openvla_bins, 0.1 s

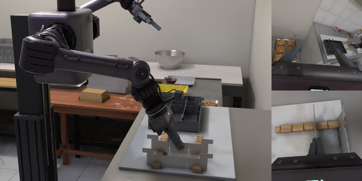R 138 172 1187, 54 83 13, -20 28 -94, 1. L 91 -332 1910, 64 65 -41, -44 -13 -89, 110. Base. Camera 554, 0 -96 -29

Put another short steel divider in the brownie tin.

128 116 126 128 128 128 0 128 128 128 128 128 128 255 128 128 128
